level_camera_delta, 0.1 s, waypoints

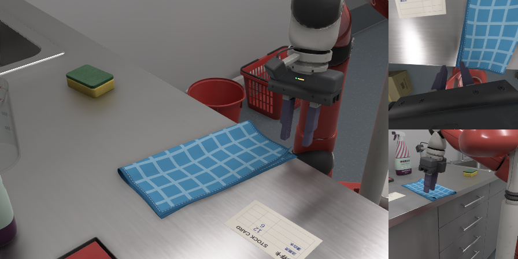R 168 487 693, -8 98 -19, -82 5 57, 30. Camera 1452, -1 56 83, 100 2 0

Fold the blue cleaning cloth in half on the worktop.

R499500500500500500500
